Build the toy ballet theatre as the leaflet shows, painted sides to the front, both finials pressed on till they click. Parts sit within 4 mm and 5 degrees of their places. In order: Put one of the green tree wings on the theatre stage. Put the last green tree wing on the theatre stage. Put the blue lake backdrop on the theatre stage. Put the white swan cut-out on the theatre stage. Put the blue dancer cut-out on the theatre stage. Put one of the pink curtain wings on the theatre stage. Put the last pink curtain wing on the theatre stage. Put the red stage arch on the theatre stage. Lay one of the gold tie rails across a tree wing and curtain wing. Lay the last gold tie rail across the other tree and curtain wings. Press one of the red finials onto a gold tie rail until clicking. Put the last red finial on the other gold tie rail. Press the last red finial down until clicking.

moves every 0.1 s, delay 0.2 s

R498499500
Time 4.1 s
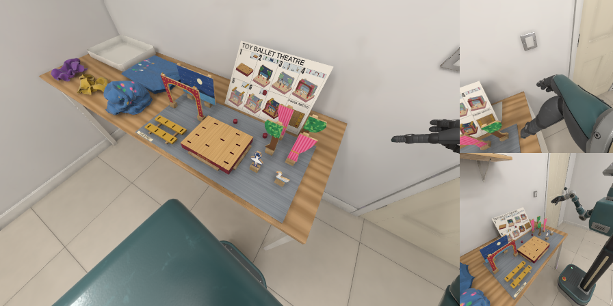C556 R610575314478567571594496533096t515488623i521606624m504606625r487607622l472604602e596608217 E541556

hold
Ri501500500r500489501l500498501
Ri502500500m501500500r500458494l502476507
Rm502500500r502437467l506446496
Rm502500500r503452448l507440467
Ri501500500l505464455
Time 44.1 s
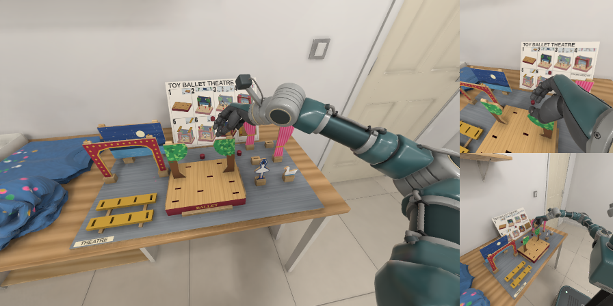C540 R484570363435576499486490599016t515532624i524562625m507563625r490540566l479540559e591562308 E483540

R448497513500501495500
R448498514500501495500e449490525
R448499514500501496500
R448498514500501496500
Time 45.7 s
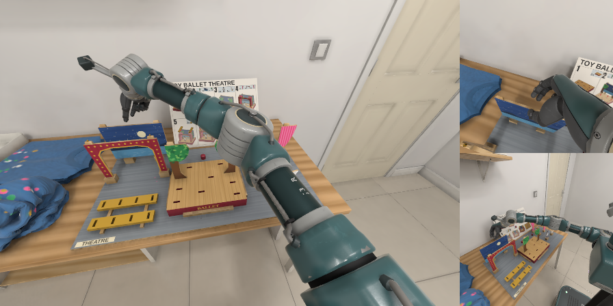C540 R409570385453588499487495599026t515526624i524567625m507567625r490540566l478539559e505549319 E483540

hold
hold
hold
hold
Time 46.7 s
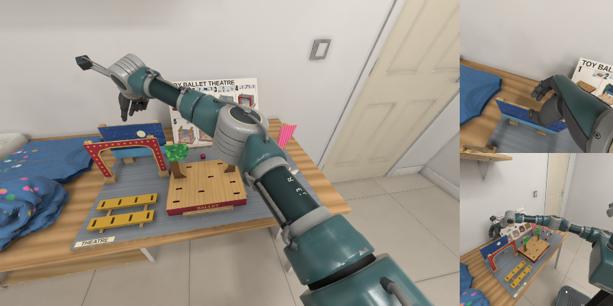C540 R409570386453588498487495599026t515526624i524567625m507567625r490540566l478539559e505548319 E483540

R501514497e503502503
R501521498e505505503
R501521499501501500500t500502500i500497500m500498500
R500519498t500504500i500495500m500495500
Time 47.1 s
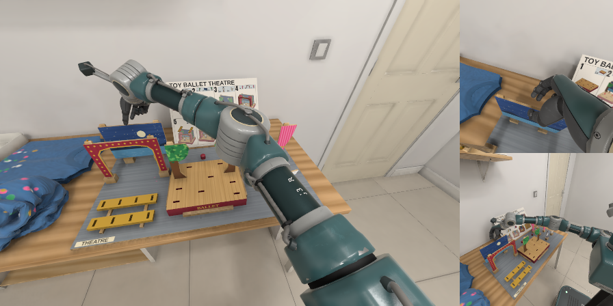C540 R409577385453588499488495599026t515526624i524567625m507567625r490540566l478539559e507549320 E483540

R500512498t500504500i500495500
R500506498t500504500m500496500
R500501499t500503500
Rt500504499i499497499m500498499
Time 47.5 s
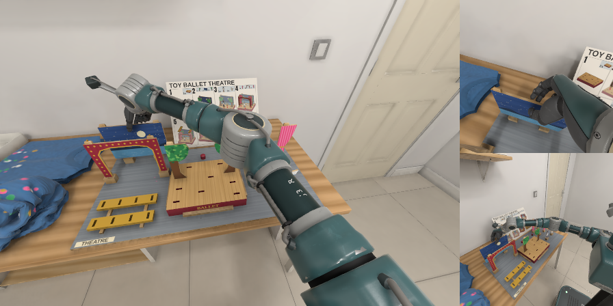C540 R409581385453588499488494599017t515530624i524562625m507562625r490540566l478539559e508552321 E483540

Rt499500500i500498500m500498500
Rt500503500i500496500m500496500
Rt500502501i500496501
Rt500503500i500495500m500496500
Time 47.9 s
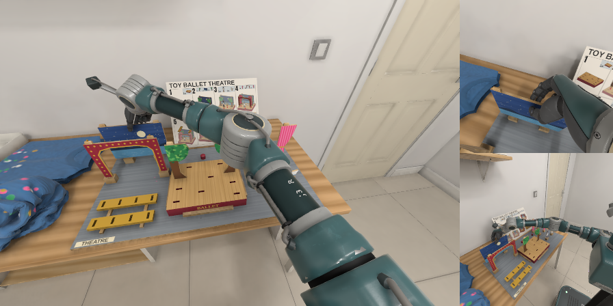C540 R409581385453588499488494599011t515533624i524559625m507559625r490540566l478539559e508552321 E483540

Rt500504500i500494500m500496500
Rt500504500i500494499m500496500
Rt500499500i500499499m500495500
Rt500506498i499496499m499498499
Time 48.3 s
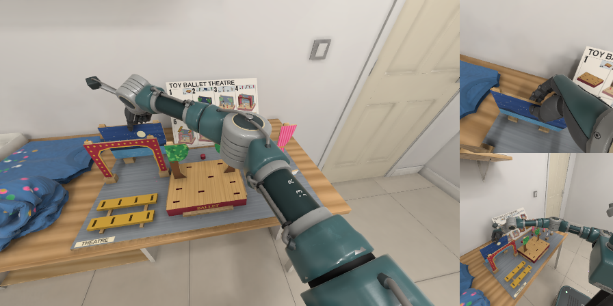C540 R409581385453588499488494599004t515535625i524553626m507555625r490540566l478539559e508552321 E483540

Rt501515494i498493497m499496497r500500497l501500498
Rt502524491i497489496m499493495
Rt503523491i497489495m499491495r500500497l501500497
Rr500500497
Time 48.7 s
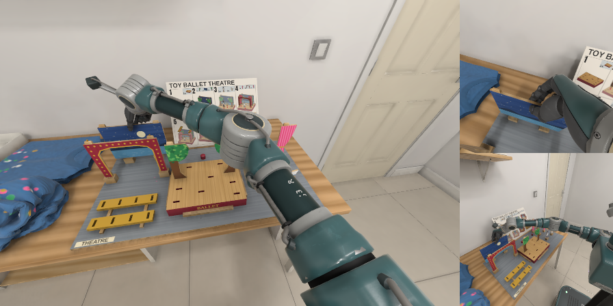C540 R409581385453588499488495599001t515537624i524552626m506553625r490540564l479539558e508552321 E483540

Rr500500497l500500498
Rr500500497l500500498
Rr500500497l500501498
R501498499
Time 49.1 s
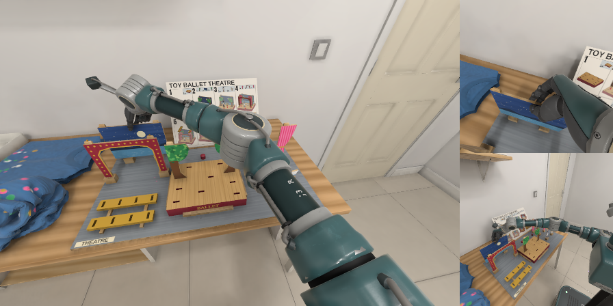C540 R409581385453588499488494599001t515537624i524552625m505553625r490540560l479539555e508552321 E483540

R500490498i496488495r500501498l500501498
R501480498
R503476498
R509479499r499501498l500501498
R524484500
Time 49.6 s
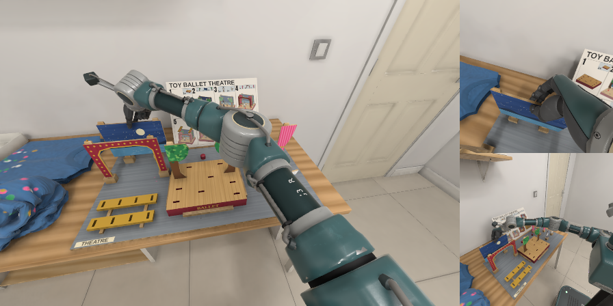C540 R409576385453588499488494599001t515537624i523553626m505553625r491541558l479541552e508549320 E483540

R539489501e541495512
R551494502t503521491r500502499e552498513
R555496500e556502510
R556498496e558505506
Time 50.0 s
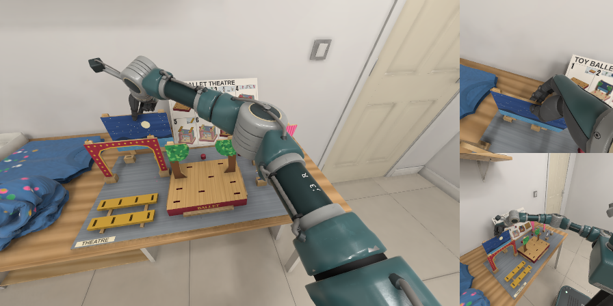C540 R424570386453588500488494599001t514537624i523553626m505553625r490542556l478542551e524547324 E483540

R555498491e556504502
R554498485e555504498
R552498480e556504493
R550499474
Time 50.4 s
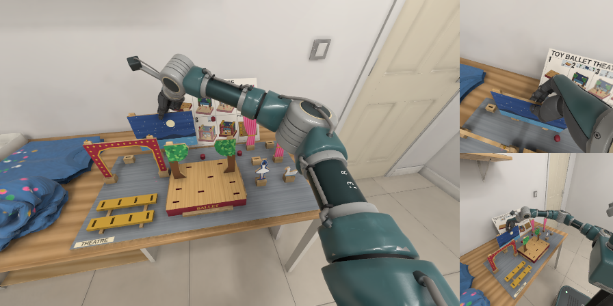C540 R445569384453588500488494599001t514538624i523553626m505553625r490543555l478542551e549548325 E483540

R547499471
R541500472
R534501476
R524503483
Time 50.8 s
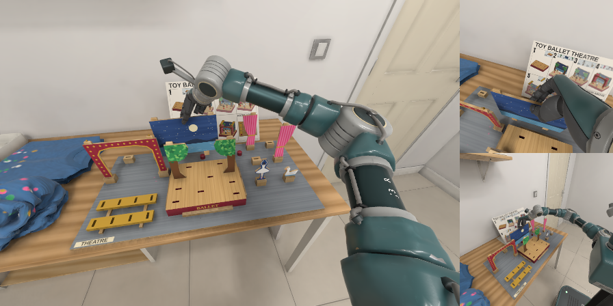C540 R466569373453588500488494599001t514538624i523553626m505553625r490543555l478542551e570550320 E483540

R514503489
R506501494
hold
hold
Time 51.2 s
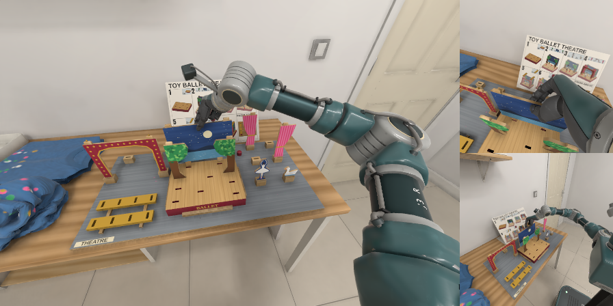C540 R476570367453588500488494599000t514538624i523553626m505553625r490543555l478542551e578552317 E483540

hold
hold
hold
hold
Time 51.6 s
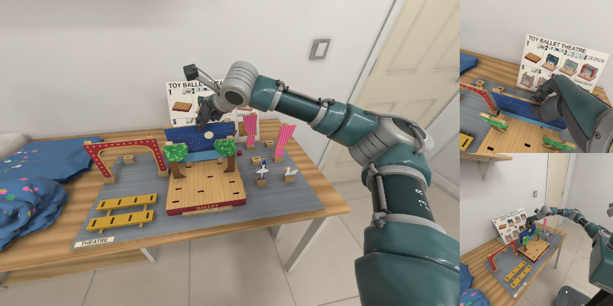C540 R476570367453588499488494599000t514538624i523553626m505553625r490543555l478542551e578552317 E483540

R498499499
hold
hold
Rt502521492
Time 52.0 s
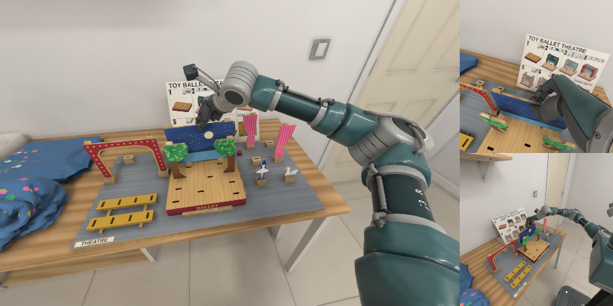C540 R476570367453588499488494599000t514538624i523553626m505553625r490543555l478542551e578552317 E483540

hold
hold
R500500499500500501500
R500502499501501502500
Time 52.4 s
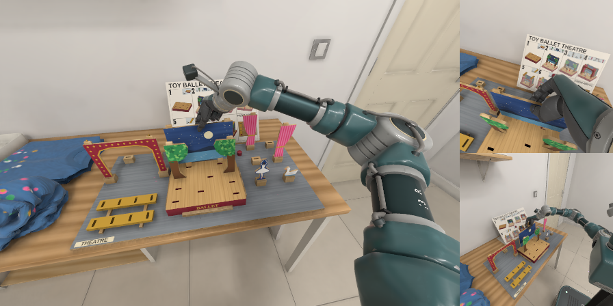C540 R476570367453588499488494599001t514537624i523552626m505553625r490543555l478542551e578552317 E483540

hold
R499502498500501501500
R499501499
hold
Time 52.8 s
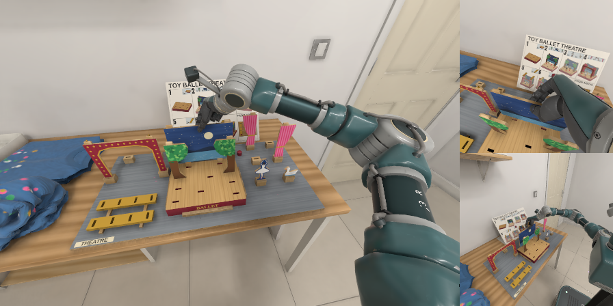C540 R476571367451587501489493599001t514537624i523552626m505553625r490543555l478542551e579553316 E483540

hold
hold
hold
hold
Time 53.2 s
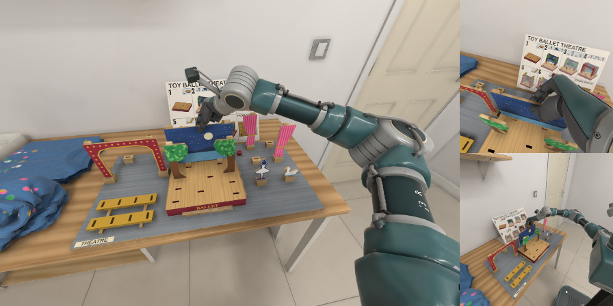C540 R476572368451587500490494599001t514537624i523552626m505553625r490543555l478542551e579553316 E483540

R499499498501501500500
R499501498
R499503499500501500500
R499505499e502499499
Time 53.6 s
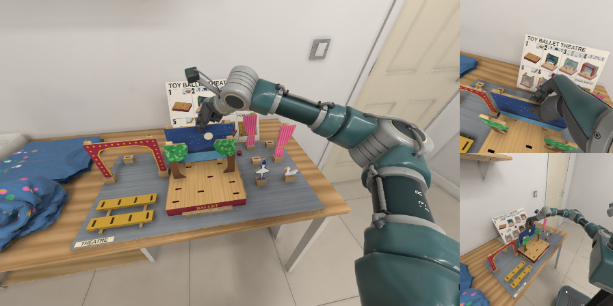C540 R476572367451587502490493599001t514537624i523552626m505553625r490543555l478542551e579553316 E483540

R499504499
R499506498
R499508499
R499499499
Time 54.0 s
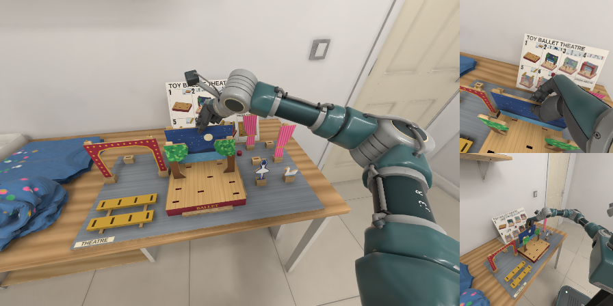C540 R476573368450587502491493599000t514538624i523552626m505553625r490543555l478542551e579553316 E483540

hold
hold
hold
hold
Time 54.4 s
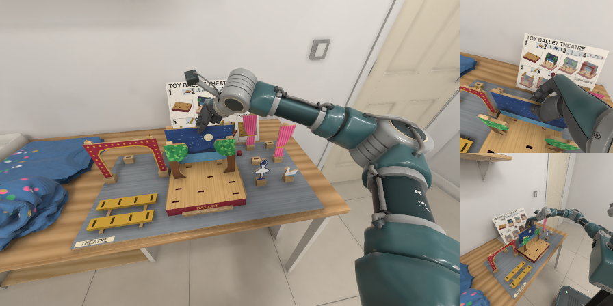C540 R476573368451587501491493599001t514537624i523553626m505553625r490543555l478542551e579552316 E483540

hold
R499497498
R499495498500499499500
R499495498
hold
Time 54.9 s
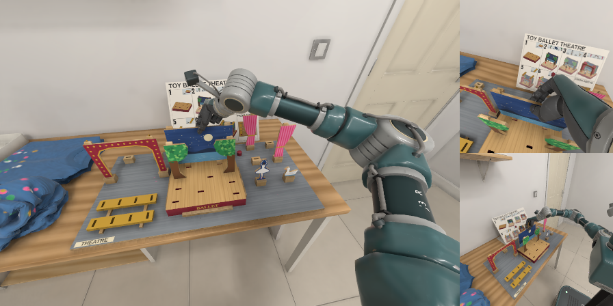C540 R476572367451587501490493599001t514537624i523553626m505553625r490543555l478542551e578552316 E483540

hold
hold
hold
R500499499499500500500
R500500499
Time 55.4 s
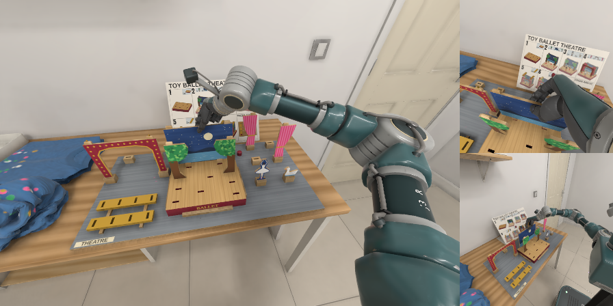C540 R476572367451587501490493599001t514537624i523552626m505553625r490543555l478542551e578552316 E483540

R499501500
R499503499
R499504499
R500505499
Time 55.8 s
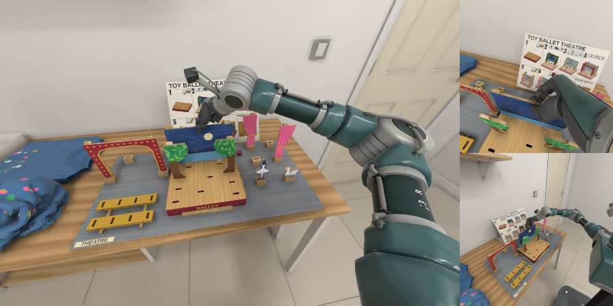C540 R476572368451587500490494599001t514537624i523552626m505553625r490543555l478542551e578552317 E483540

R500505499
R499504498
R499504498
R499504498
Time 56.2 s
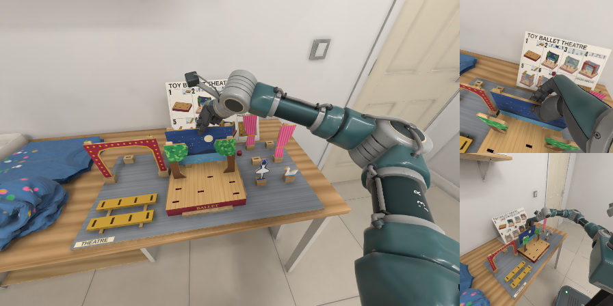C540 R476575368451587500490494599001t514537624i523553626m505553625r490543555l478542551e579553316 E483540

R500504499
R500504499
R499505499
R499505498
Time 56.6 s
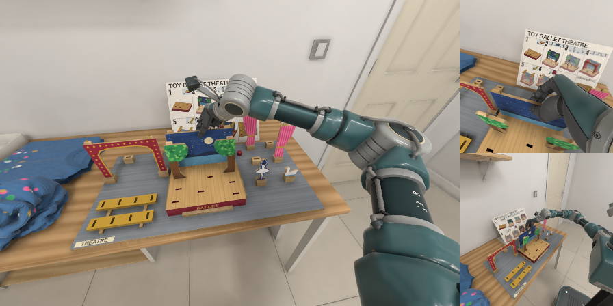C540 R476577368451587500490494599001t514537624i523552626m505553625r490543555l478542551e579554316 E483540

R499503498
hold
hold
hold
